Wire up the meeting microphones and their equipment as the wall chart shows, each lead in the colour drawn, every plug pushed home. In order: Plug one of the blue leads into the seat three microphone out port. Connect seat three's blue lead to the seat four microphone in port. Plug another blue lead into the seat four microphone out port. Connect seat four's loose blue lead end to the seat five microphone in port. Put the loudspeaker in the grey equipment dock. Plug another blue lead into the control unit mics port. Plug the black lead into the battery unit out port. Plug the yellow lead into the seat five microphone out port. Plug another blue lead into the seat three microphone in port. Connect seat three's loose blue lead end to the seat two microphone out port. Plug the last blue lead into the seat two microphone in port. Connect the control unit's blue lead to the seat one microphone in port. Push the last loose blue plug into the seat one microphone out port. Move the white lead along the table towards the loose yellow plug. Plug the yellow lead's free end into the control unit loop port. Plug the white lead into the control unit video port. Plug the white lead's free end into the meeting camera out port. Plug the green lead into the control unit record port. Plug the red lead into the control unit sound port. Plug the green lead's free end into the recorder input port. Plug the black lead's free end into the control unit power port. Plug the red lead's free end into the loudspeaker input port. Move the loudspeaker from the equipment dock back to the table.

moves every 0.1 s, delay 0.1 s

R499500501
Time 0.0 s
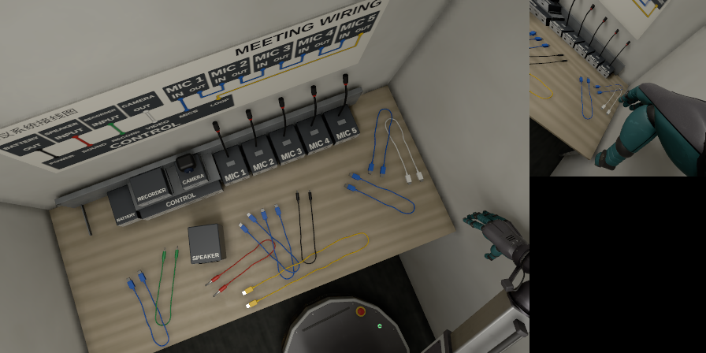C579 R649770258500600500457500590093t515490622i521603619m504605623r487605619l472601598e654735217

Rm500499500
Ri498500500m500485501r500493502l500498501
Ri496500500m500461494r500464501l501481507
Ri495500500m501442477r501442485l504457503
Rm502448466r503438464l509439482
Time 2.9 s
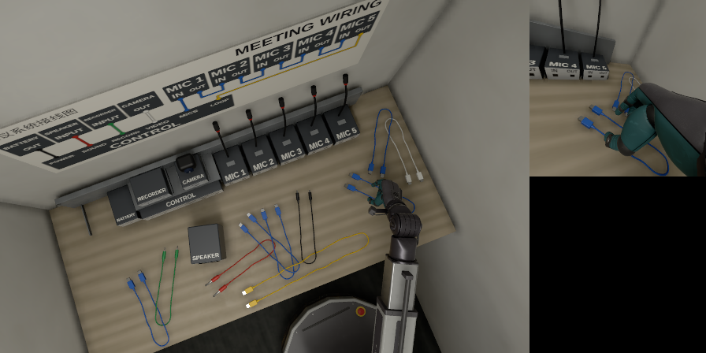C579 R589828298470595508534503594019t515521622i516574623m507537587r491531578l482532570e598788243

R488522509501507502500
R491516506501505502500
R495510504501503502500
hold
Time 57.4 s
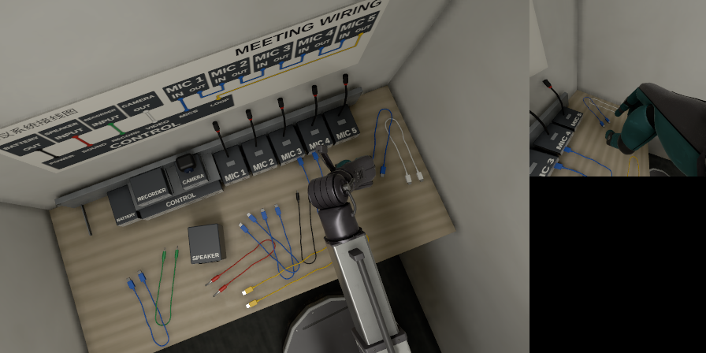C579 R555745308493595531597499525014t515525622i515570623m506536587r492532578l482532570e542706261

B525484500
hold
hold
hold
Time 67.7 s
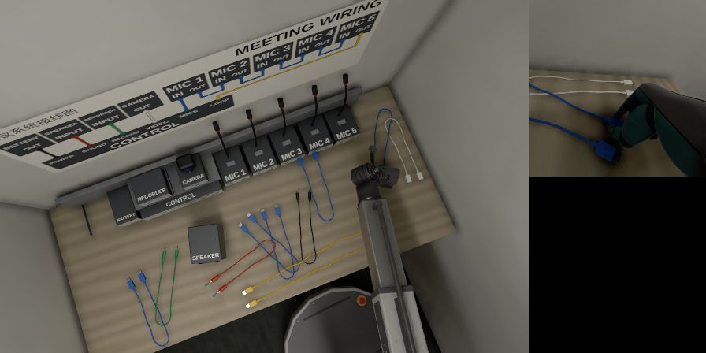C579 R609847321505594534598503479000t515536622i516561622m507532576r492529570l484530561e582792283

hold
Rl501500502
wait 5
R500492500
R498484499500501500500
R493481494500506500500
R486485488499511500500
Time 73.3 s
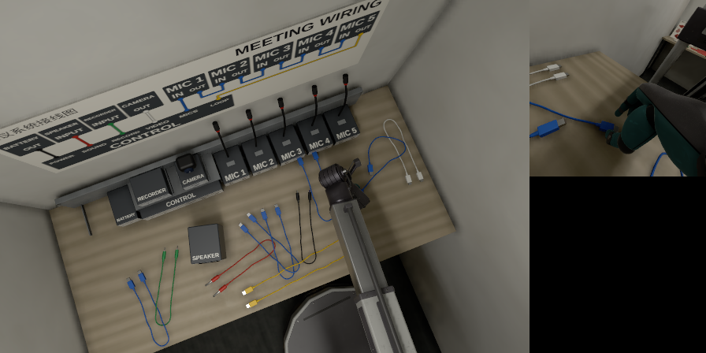C579 R584839296525594524563503423013t515525622i515570623m506536587r491531578l482532570e558785280

hold
hold
hold
R501500501500492500500
R502500501500484500500
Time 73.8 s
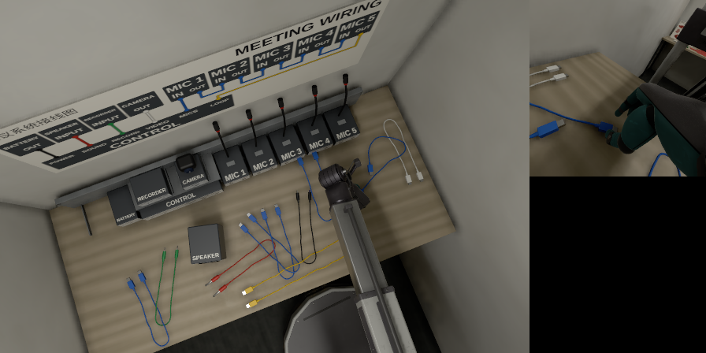C579 R584839296525594524564503423013t515525622i515570623m506536587r491531578l482532570e558785280

R502500500500480500500
R502500501500480500500
R503500501500480500500
R503500501500480500500
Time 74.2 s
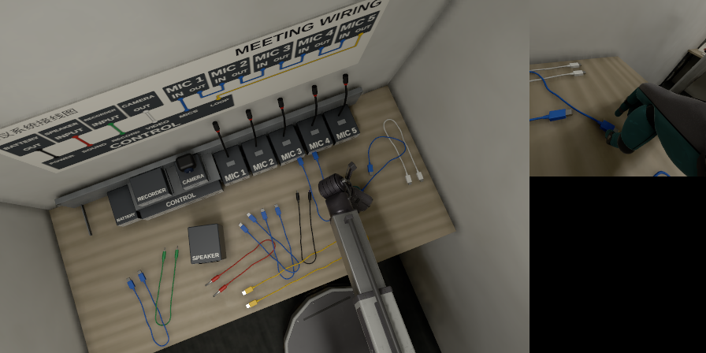C579 R585839297516594530585503447013t515525622i515570623m506536587r491531578l482532570e558785271

R503500501500480500500
R503500502500480500500
R503500502500480500500
R502500501500480500500
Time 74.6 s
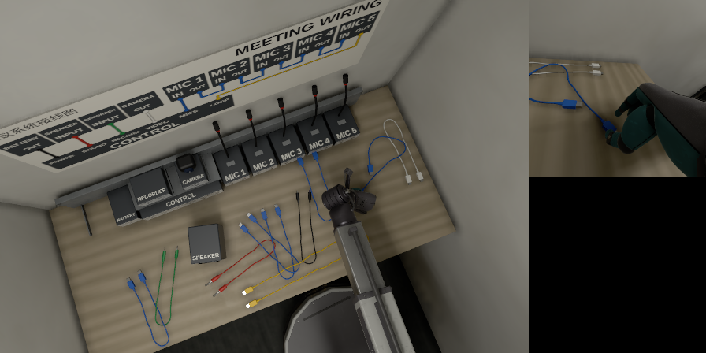C579 R586839297506594533596503474013t515525622i515570623m506536587r491531578l482532570e562785262

R502500501501480500500
R503500501501480500500
R503500502500481500500
R503500502500481500500
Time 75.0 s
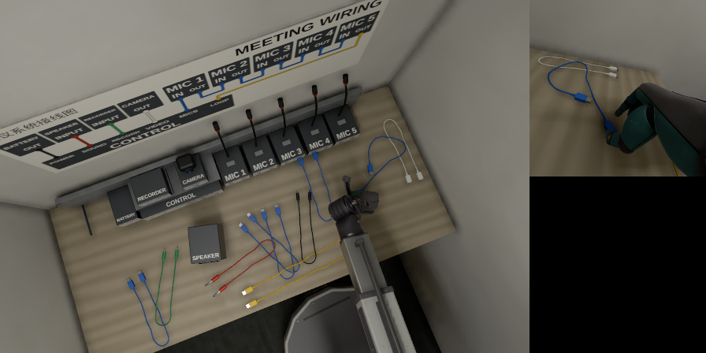C579 R586839298498594534600503499013t515525622i515570623m506536587r491531578l482532570e565784256

R503500502500480500500
R503500502501480500500
R503501502501480500500
R503501502500480500500
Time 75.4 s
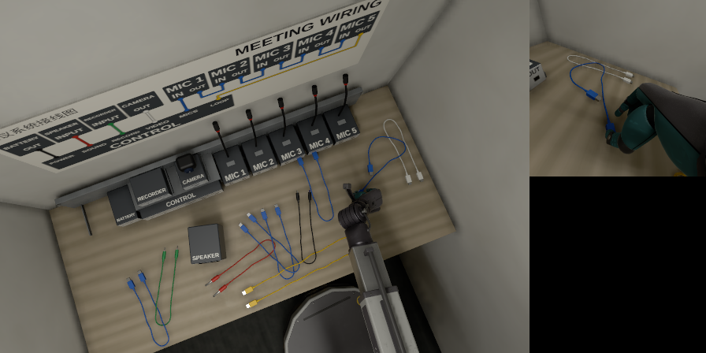C579 R587839299488594532596503527013t515525622i515570623m506536587r491531578l482532570e571784249

R502500502500480500500
R503499503500481500500
R503500502500481500500
R502500503501480500500
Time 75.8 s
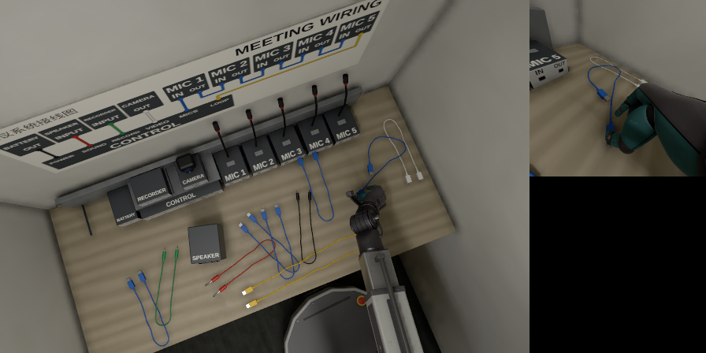C579 R588839299480594527585503553013t515525622i515570623m506536587r491531578l482532570e579784245

R502500503501480500500
R503500502500480500500
R503501502500480500500
R503501503500480500500
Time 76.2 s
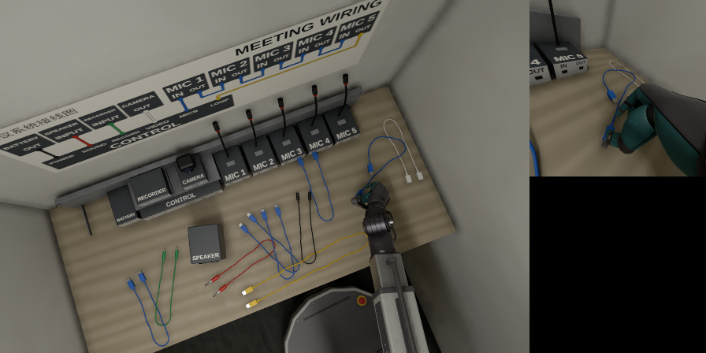C579 R588839300472594520563502577013t515525622i515570623m506536587r491531578l482532570e589784243

R502500503500480500500
R502500503500480500500
R502500503500480500500
R501500503500480500500
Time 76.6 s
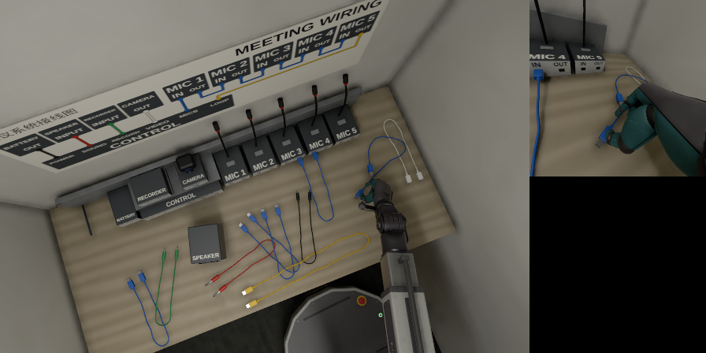C579 R589839300468594512542502591013t515525622i515570623m506536587r491531578l482532570e596784244

R501500503500480500500
R502500503500479500500
R502500503500479500500
R502500503500480500500
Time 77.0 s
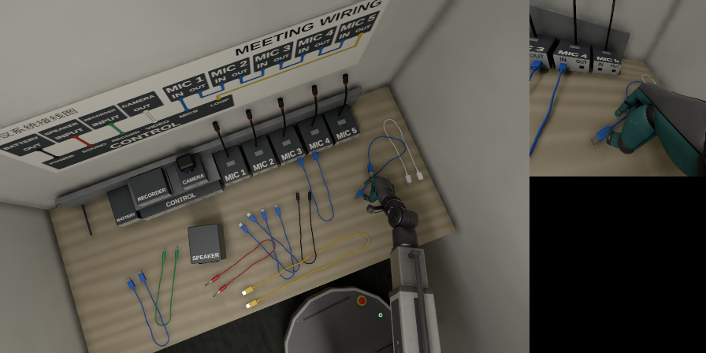C579 R590839301466594502511502599013t515525622i515570623m506536587r491531578l482532570e606784249

R501501503500480500500
R501501503500480500500
R501501503500480500500
R502500503500480500500
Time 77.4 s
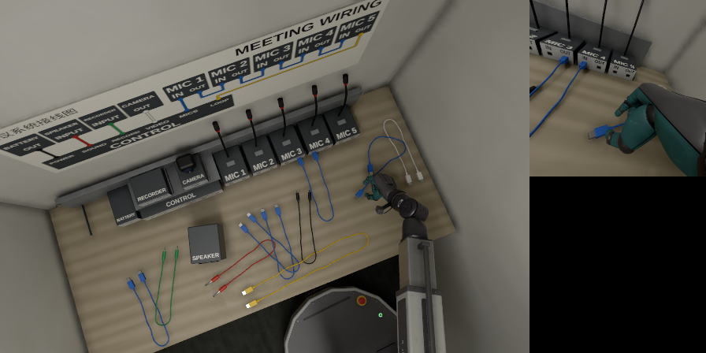C579 R590839302467594492482502598013t515525622i515570623m506536587r491531578l482532570e612785256

R502500503500480500500
R501500503500480500500
R501500503499480500500
R501500503499480500500
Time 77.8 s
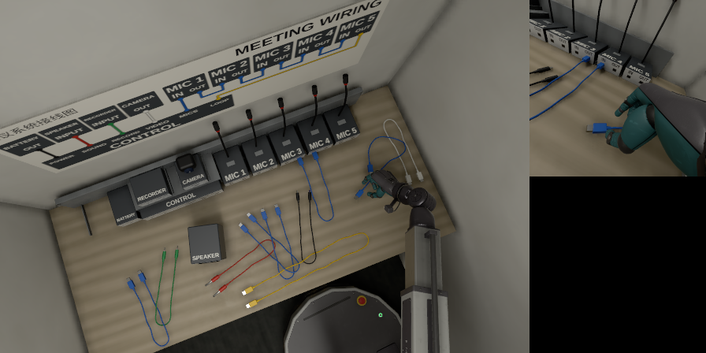C579 R591839302471594483455502589013t515525622i515570623m506536587r491531578l482532570e618785264

R501501503500480500500
R501501502500482500500
R500500502499488500500
hold
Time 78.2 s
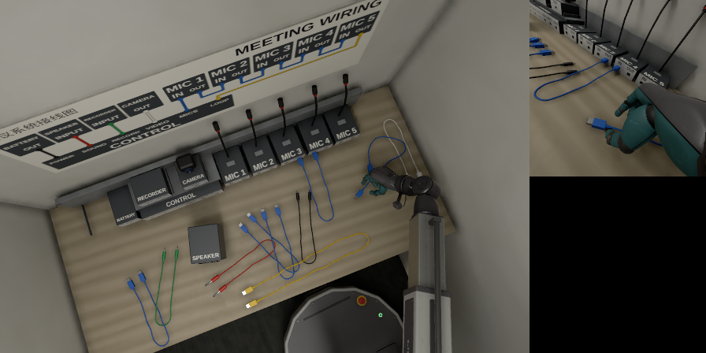C579 R592839303476594477435502576013t515525622i515570623m506536587r491531578l482532570e621785271

hold
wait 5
R498501500500499500500
R497503499500498500500
R496503498500497500500
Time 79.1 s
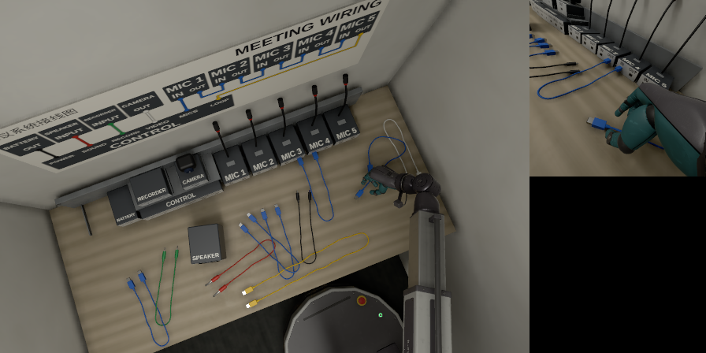C579 R591839303476594475433503575013t515525622i515570623m506536587r491531578l482532570e620786273

R496503497500497500500
R496503497500497500500
R496504498500497500500
R496504498500496500500
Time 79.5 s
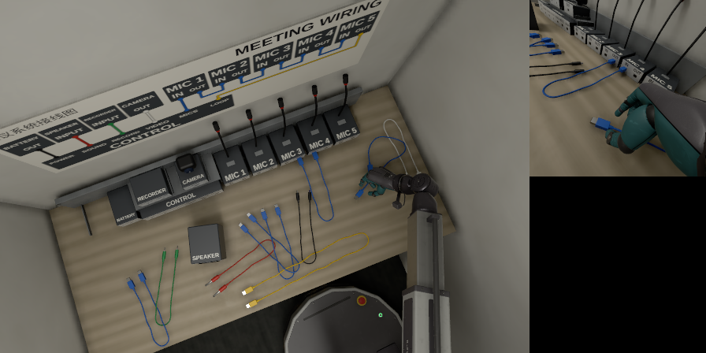C579 R590841302477594475430503572013t515525622i515570623m506536587r491531578l482532570e619787273

R496503498500496500500
R496503498500497500500
R496503498500497500500
R496504498500497500500
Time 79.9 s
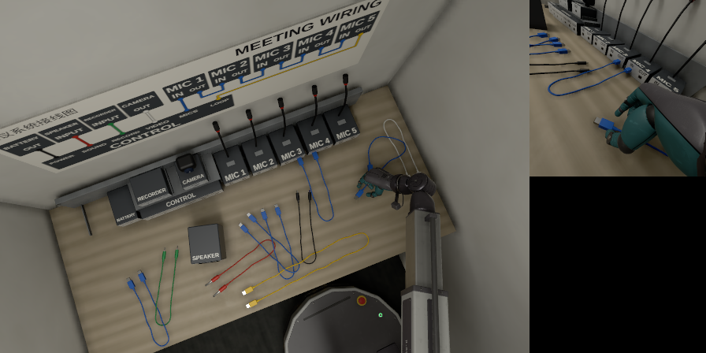C579 R588842300479594474427502568013t515525622i515570623m506536587r491531578l482532570e618788274

R497504498
R497504498500499500500
R497504498
R498505499
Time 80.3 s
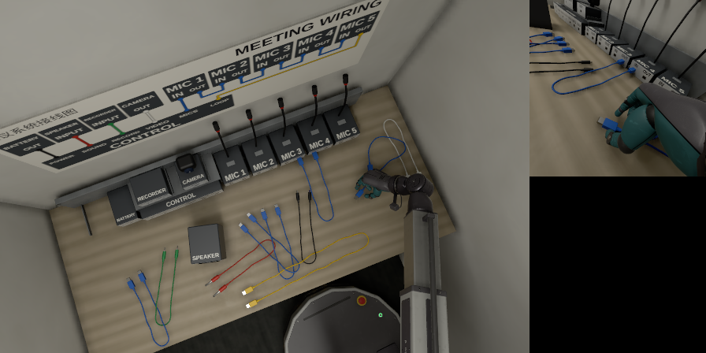C579 R587844299479594473425502566013t515525622i515570623m506536587r491531578l482532570e617790274

R499506500
R499506500
R499506500
R500505500
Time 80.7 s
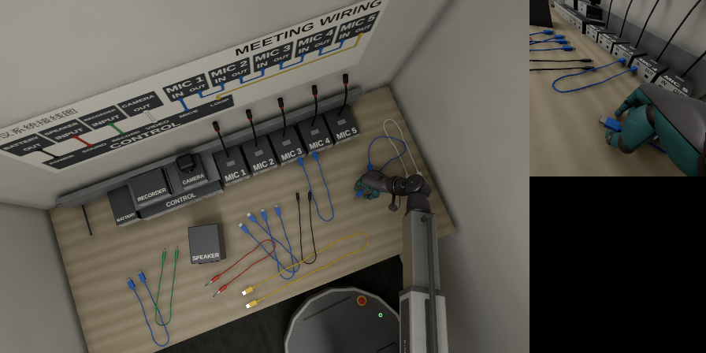C579 R587846299479594473425502566013t515525622i515570623m506536587r491531578l482532570e617791273

R500504501
hold
R499502501
R499503500
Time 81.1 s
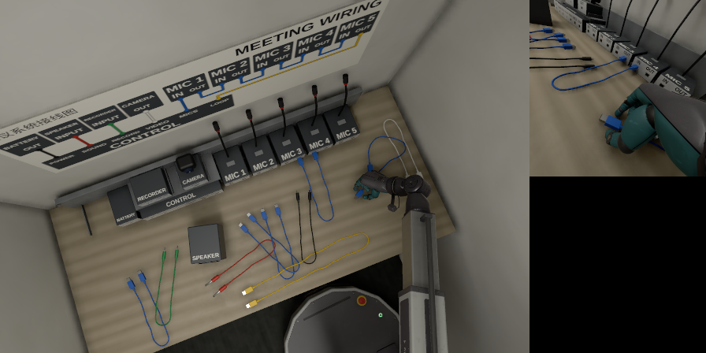C579 R587847299479594473425502566013t516525622i515570623m506536587r491531578l482532570e617792274

Rt499500500
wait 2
R499500500t500510498i501493499m500500499r500500498l501500500
R499498500t502521493i503481496m500499496r501499496l501499497
Rt503530488i504472491m500498496l502499496
R500499501t499491502i499507501m500501501r500500501l500501502
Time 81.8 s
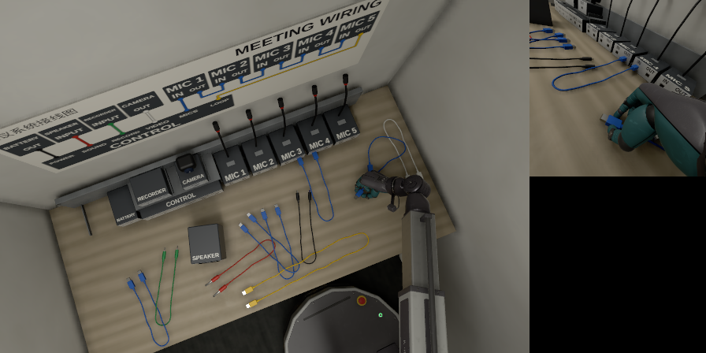C579 R587847299479594473425502566000t516535619i516562621m506535584r492531576l483531567e617792273

Rt499487504i499510502l500501502
Rt499486504i499511502
Rt500493502i500505501l500500502
Rt500505500i500498500m500500501
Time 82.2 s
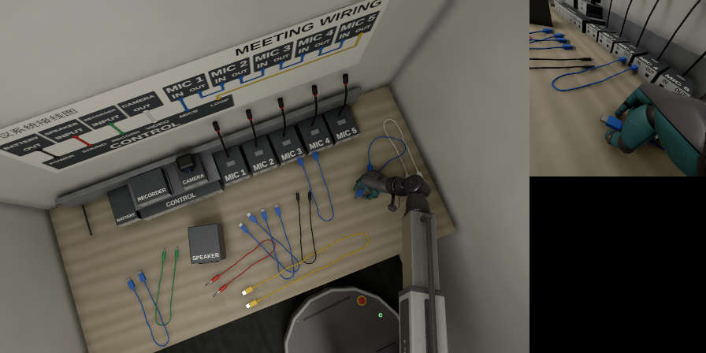C579 R587847299479594473425502566017t515523623i515573623m506536586r491531578l482532569e617792274

Rt500511499i500492499
Ri501491499
Rt500507499
Rt500505500i500498500r500500499
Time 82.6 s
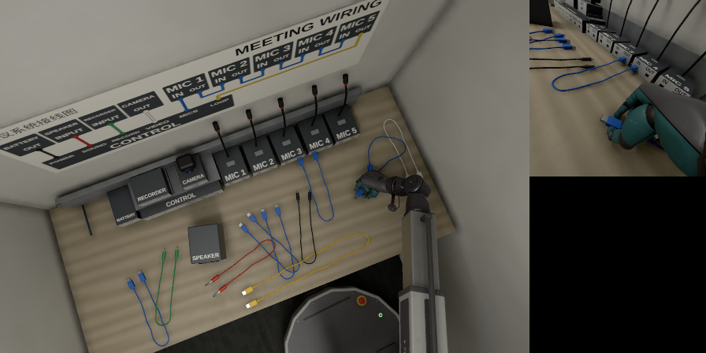C579 R587847299479594473425502566003t515532622i516564622m506536587r491531579l482532570e617792274

hold
Rt501505498i500498500m500500499
Rt502515493i503485496m500498496r500499496l501500497
Rt504525487i505473491l502499496
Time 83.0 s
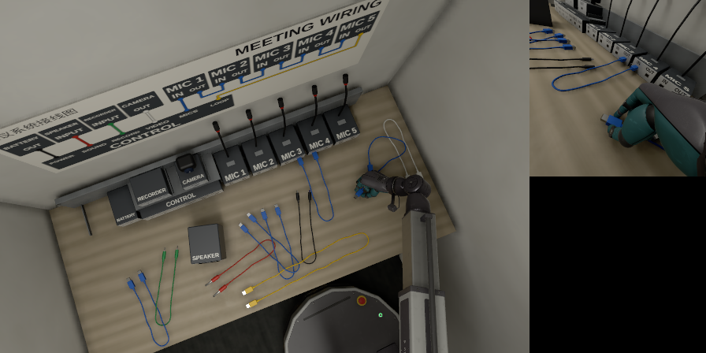C579 R587847299479594473425502566000t515536621i516564622m506536586r491531578l482532570e617792274

Rt503526487i505471489m500498496r500499496
Rt503526487i505471489m500498496r500499496l502499496
Rm500498496r500499496l501499496
Rm500499496r500499496l501499496
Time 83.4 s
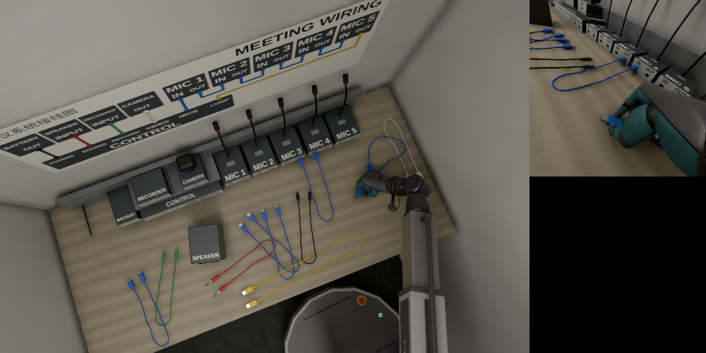C579 R587847299479594473425502566000t515537621i516563622m506534581r491530574l484531565e617792274

Rm500499496r500499496l501499496
Rm500499496r500499496
Rm500499496r500499496
Rt505526487m500499496r500499496l500501499
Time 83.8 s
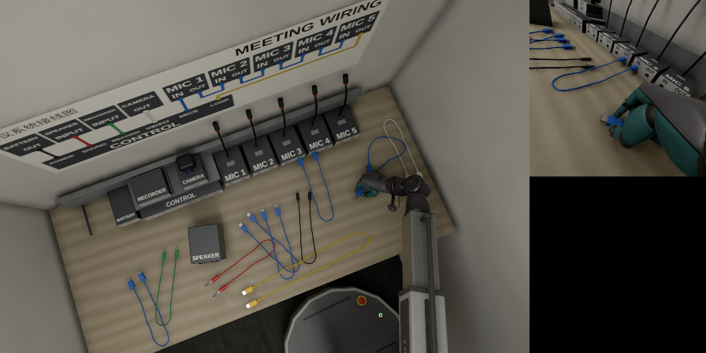C579 R587847299479594473425502566000t514537621i517563622m506532576r492529570l484529560e617792274

hold
Rm500500497r500500496l500501499
Rl501500504
Rr500500497
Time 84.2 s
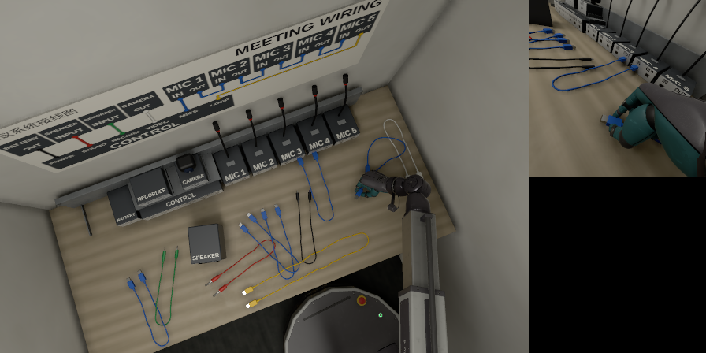C579 R587847299479594473425502566000t514537621i517563622m507532573r492528567l483530558e617792274

hold
Rl501500504
hold
Rl501500504
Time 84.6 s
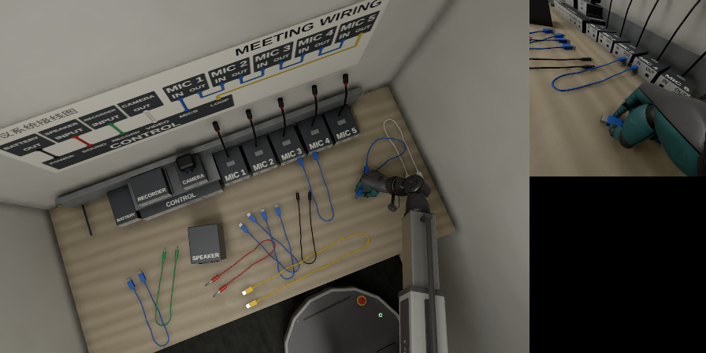C579 R587847299479594473425502566000t514537621i517563622m507532572r492528568l484530560e617792274

hold
hold
hold
hold
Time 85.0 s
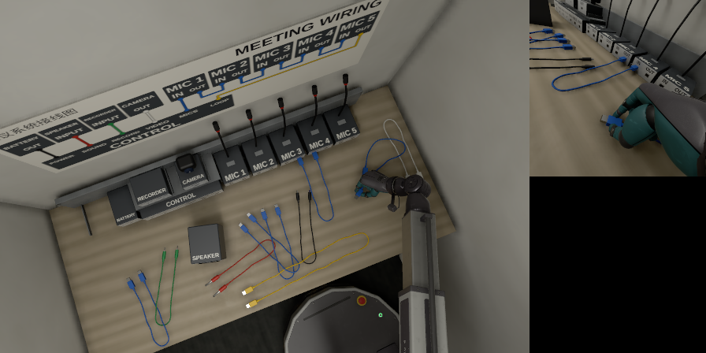C579 R587847299479594473425502566000t514537621i517563622m507532572r492528568l483529561e617792274

hold
hold
hold
hold
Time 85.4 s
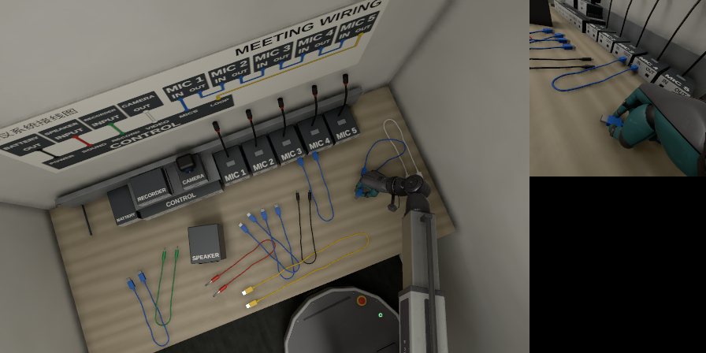C579 R587847299479594473425502566000t514537621i517563622m507532572r492528568l483529562e617792274

hold
hold
hold
hold
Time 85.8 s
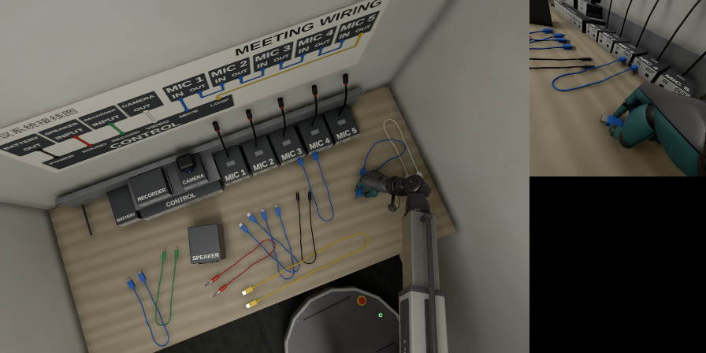C579 R587847299479594473425502566000t514537621i517563622m507532572r492528568l483529562e617792274

hold
R499492501500502500500
R498485501500506500500
R496486503500512500500
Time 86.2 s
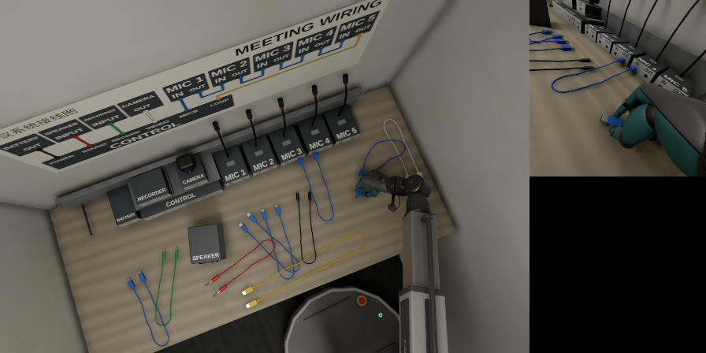C579 R586844299478594474427502569000t514537621i517563622m507532572r492528568l483529562e617789272

R494491505500517500500
R493495506500519500500
R493497507501520500500
R492498507501520500500
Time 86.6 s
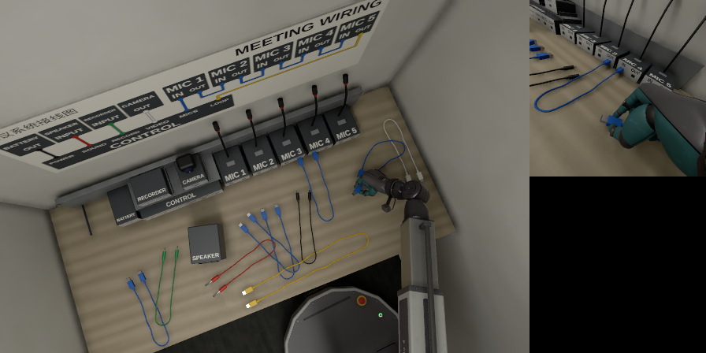C579 R584841301473594479444502583000t514537621i517563622m507532572r492528568l483529562e614787268

R491499507501520500500
R491499507501520500500
R492500506501520500500
R491500506500520500500
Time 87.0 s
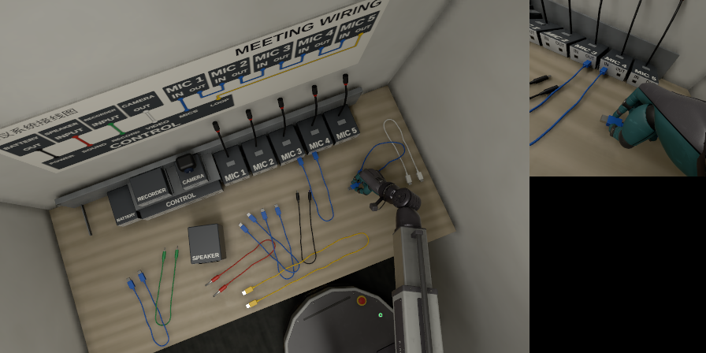C579 R580840305468594490474501597000t514537621i517563622m507532572r492528568l483529562e605786260

R491500506500519500500
R491500507501520499500
R491500507501520499500
R491500507500520500500
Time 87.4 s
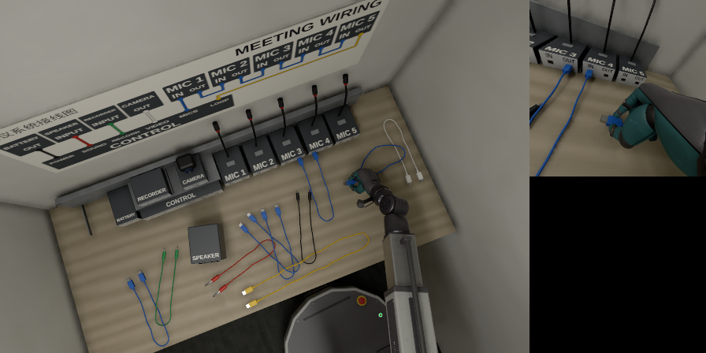C579 R576840308467594500502501600000t514537621i517563622m507532572r492528568l483529562e596786256

R491500507500520500500
R491500507501520499500
R491500507501520499500
R491500507500520500500
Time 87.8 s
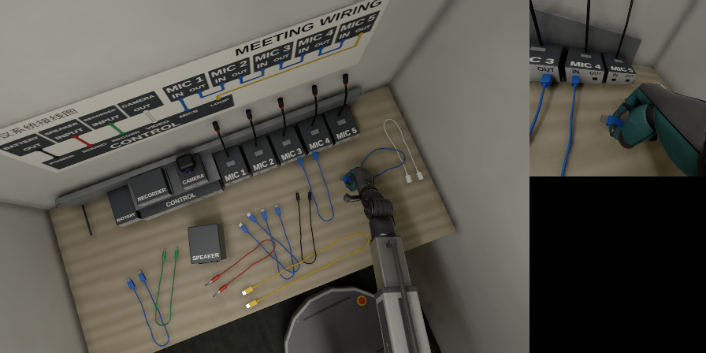C579 R573840310468594509527500596000t514537621i517563622m507532572r492528568l483529562e589786255

R491500507500520500500
R491500508500520500500
R491501508500521499500
R491501508500520499500
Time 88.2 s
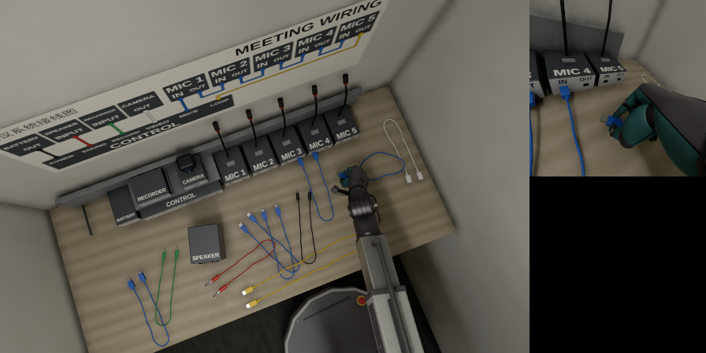C579 R569840314473595518556500583000t514537621i517563622m507532572r492528568l483529562e575786257

R491501508500520499500
R492501508500520500500
R492501508500520500500
R492501508500520500500
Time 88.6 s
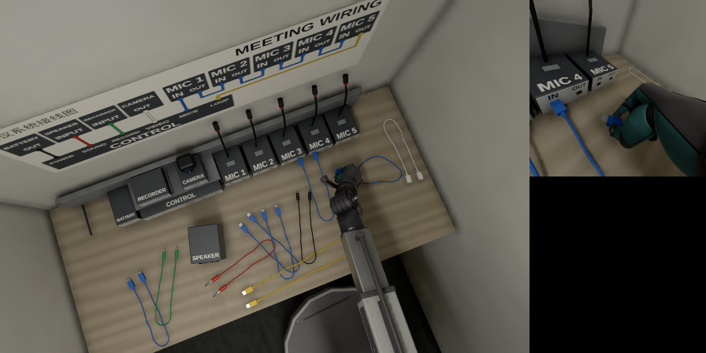C579 R566841317479595525577500564000t514537621i517563622m507532572r492528568l483529562e563787261

R492501509500520499500
R492501510500520499500
R493501510500520500500
R494502510500520500500
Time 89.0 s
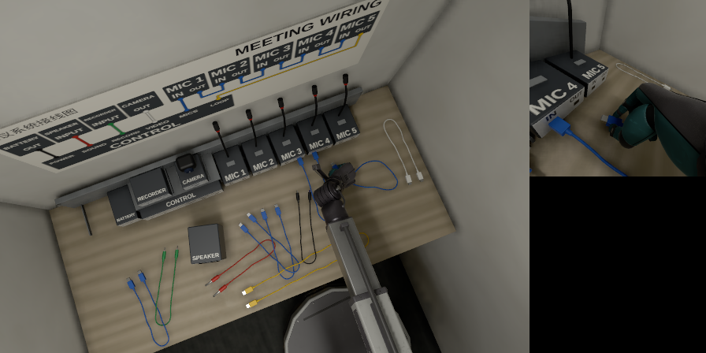C579 R563841321488595530592499539000t514537621i517563622m507532572r492528568l483529562e553788269

R495503511499519500500
R494504512499512500500
R495504512
R498502508
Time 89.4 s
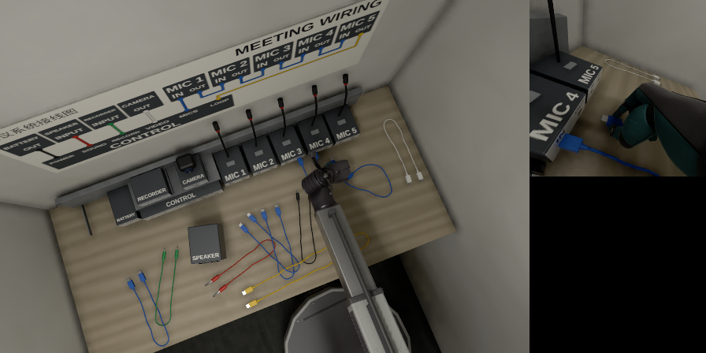C579 R561843325494595531598499522000t514537621i517562622m507532572r492528568l483529562e546789278

hold
hold
R500500500
hold
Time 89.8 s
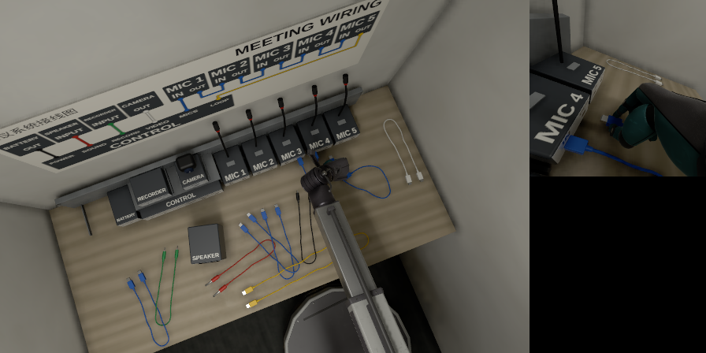C579 R561843326494595531598499522000t514537621i517562622m507532572r492528568l483529562e546789279

hold
hold
hold
hold
